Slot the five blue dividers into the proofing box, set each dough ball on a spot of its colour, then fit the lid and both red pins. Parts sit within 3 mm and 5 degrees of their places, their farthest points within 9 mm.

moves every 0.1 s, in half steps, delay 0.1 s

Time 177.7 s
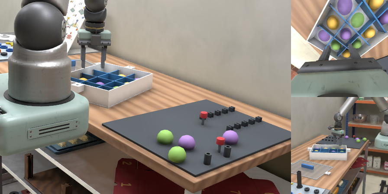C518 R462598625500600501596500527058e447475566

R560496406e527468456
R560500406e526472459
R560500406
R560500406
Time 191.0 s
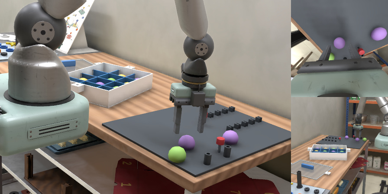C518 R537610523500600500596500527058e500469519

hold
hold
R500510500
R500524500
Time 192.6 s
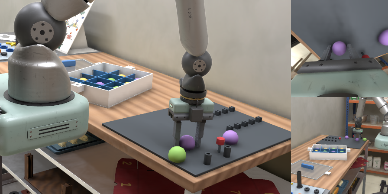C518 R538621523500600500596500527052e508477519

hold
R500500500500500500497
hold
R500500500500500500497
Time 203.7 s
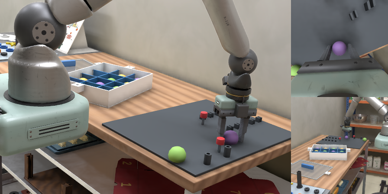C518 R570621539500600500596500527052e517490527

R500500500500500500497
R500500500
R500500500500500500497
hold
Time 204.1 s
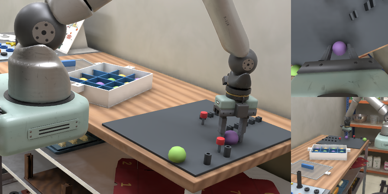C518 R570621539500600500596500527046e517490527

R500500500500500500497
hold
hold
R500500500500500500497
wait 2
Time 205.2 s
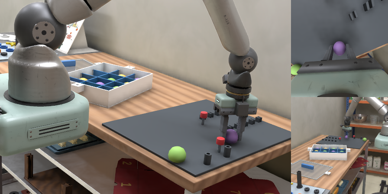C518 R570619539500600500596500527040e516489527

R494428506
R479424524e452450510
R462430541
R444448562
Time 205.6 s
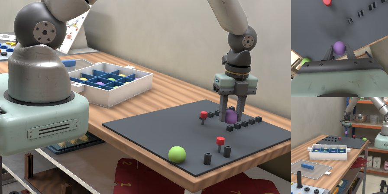C518 R567604542500600500596500527039e509480527

R432464573
R427480581500500500500
R427488581
R427496581
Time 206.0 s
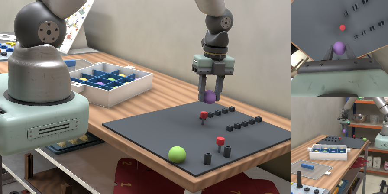C518 R552597558500600500596500527039e497472533

R426500584
R425500582
R425498582e456498543
R425500582
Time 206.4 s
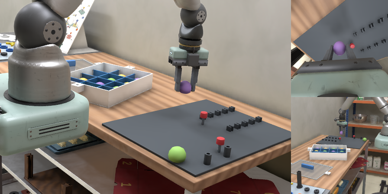C518 R536597576500600500596500527039e488470541

R425500582
R427500581
R427500581
R425500582
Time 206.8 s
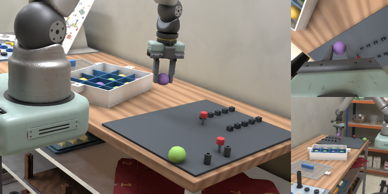C518 R519597594500600500596500527039e478470550

R425500582
R426500584
R427500581
R425500582
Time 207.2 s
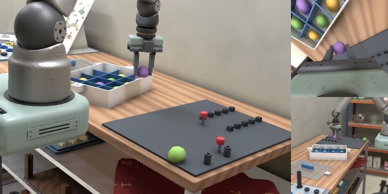C518 R503597612500600500596500527039e470473558

R425500582e455522541
R426500584
R425500582
R427500581
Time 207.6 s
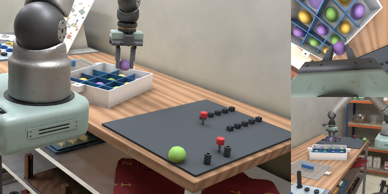C518 R486597630500600500596500527039e461478567

R427502581
R425506582
R427512581
R434520572
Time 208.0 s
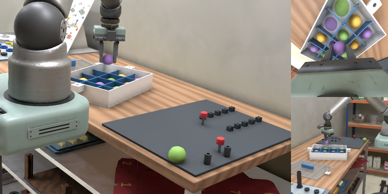C518 R470598648500600500596500527039e453486575

R445526561
R467528538
R484528516
R496524505
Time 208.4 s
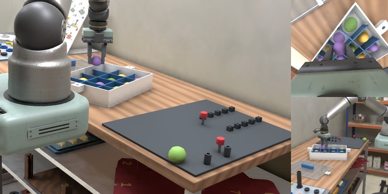C518 R460603659500600500596500527039e448496583

R498518501
R500510500
hold
R503500501
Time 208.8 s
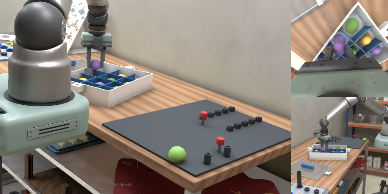C518 R460607660500600500596500527039e447499584

hold
R500500500
hold
R500502500
R500510500
R500522500
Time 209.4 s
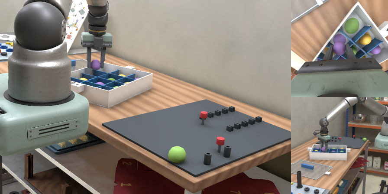C518 R460607660500600500596500527039e448499585

R501538502
R501550502
R500550500
R499542498
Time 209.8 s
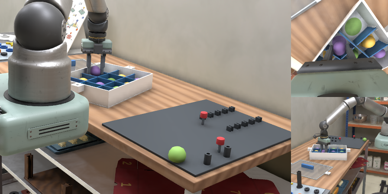C518 R460615660500600500596500527039e448504587

R502528499
R500516500500500500510
R500506500500500500509
hold
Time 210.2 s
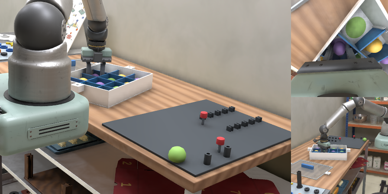C518 R460621660500600500596500527044e448508589

hold
hold
hold
R500488500e491492496
R500472500
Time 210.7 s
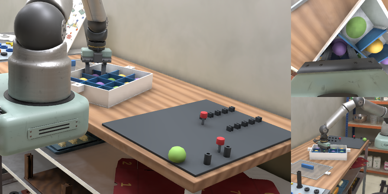C518 R460621660500600500596500527048e448508589

R498446501
R501428497
R504428488
R511438475
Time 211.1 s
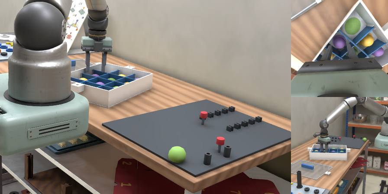C518 R460609659500600500596500527048e447501586

R524452446
R536464420500500500510
R543476404
R544486399
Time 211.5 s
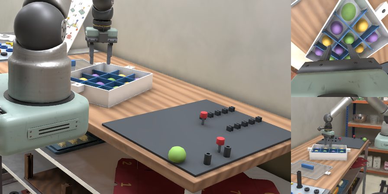C518 R466599646500600501596500527059e449487577

R546494398
R544498399
R543500397
R543500397e519462454
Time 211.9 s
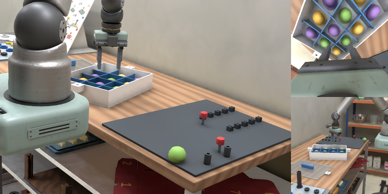C518 R476598623500600501596500527058e455475565

R546500398e517466455
R544500399
R546500398
R546500398
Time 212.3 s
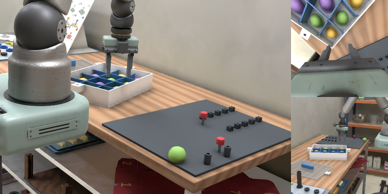C518 R486598601500600501596500527058e460467555

R544500399
R544500399
R544500399
R546500398
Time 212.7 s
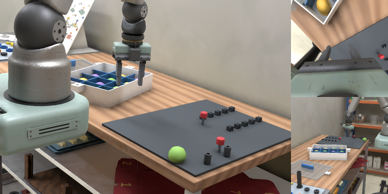C518 R496598578500600501596500527058e466462543

R546500398
R544498399
R544500399
R545500396
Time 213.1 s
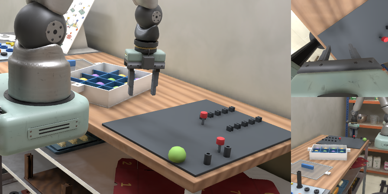C518 R506598556500600501596500527058e472459532

R545500396
R544500399
R544502399e523502461
R544504399
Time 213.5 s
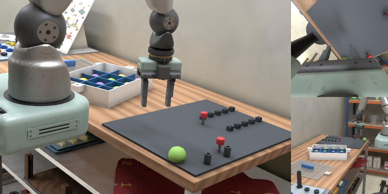C518 R516598533500600501596500527058e478458521

R544510399
R545516401
R541528413
R532538429
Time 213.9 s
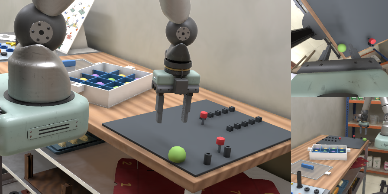C518 R526601512500600501596500527058e486460511

R518538456
R508534481
R502526496
R502518499
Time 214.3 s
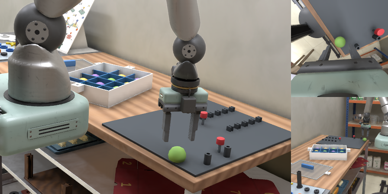C518 R529609503500600500596500527058e496465505

R500508500
R500504500
hold
hold
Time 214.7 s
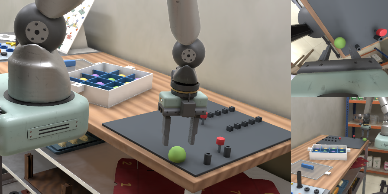C518 R529611503500600500596500527058e498467505

hold
R501510502
R501524502
R501538502
R501544502
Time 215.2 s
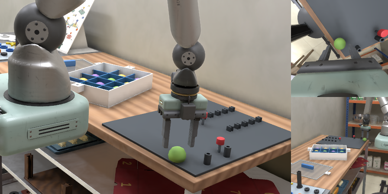C518 R529613504500600500596500527058e501468505

R501536502
R500520500
R500508500
hold
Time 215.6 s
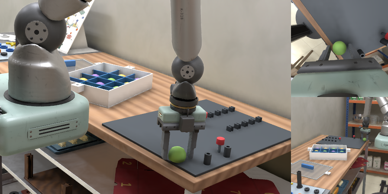C518 R530620504500600500596500527058e507474504

hold
R500500500500500500497
hold
hold
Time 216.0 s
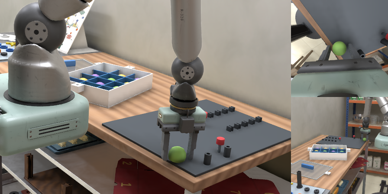C518 R530621504500600500596500527055e508474504

R499500498500500500497
hold
R500500500500500500497
hold
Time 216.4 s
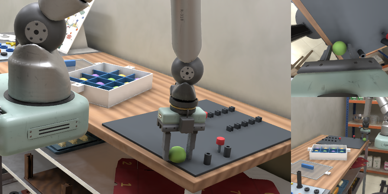C518 R530621504500600500596500527049e508474504

R500500500500500500497
hold
R500500500500500500497
hold
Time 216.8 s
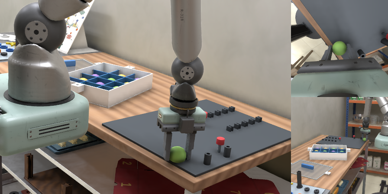C518 R530621504500600500596500527045e508474504

hold
R500500500500500500497
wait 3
R500488500500500500497
R500472500500500500496
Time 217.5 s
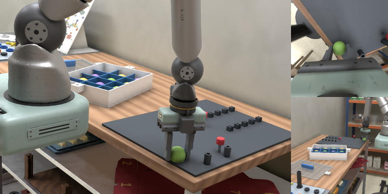C518 R530621504500600500596500527042e508474504

R498450501500500500508
R497430507
R490424527500500500508
R484432551
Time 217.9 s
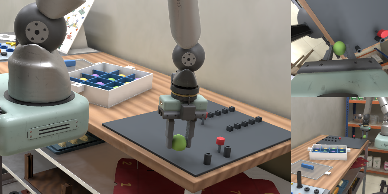C518 R529611504500600500596500527040e498467505

R475448575
R468464591
R463478599e457486553
R464488600e466494553
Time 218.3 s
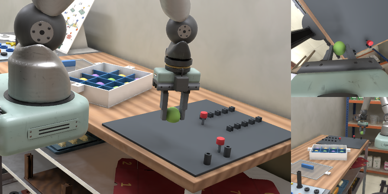C518 R524599519500600500596500527039e484459513

R465494602
R465498602
R464500603
R464500603
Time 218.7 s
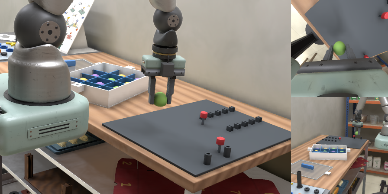C518 R516597542500600500596500527039e477458525

R463500601
R464500600
R465500602
R465500602
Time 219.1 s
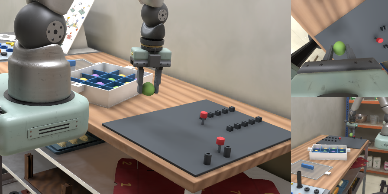C518 R508597564500600500596500527039e473460535

R464500603
R463500601
R465500602
R465500602e475526552
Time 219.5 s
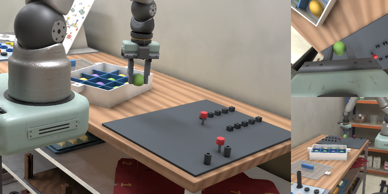C518 R500597587500600500596500527039e468464546

R463500601
R463500601
R465500602
R465500602
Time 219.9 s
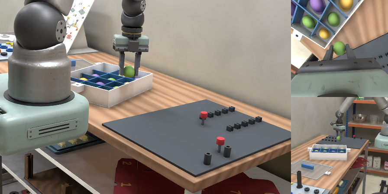C518 R492597609500600500596500527039e463470557

R465500602
R465500602
R464500600
R463500601
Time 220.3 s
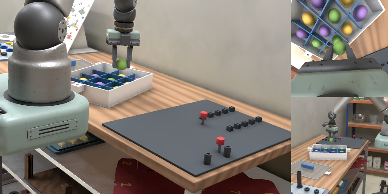C518 R485597632500600500596500527039e459479568

R464502603
R464504603
R464506600
R466510599
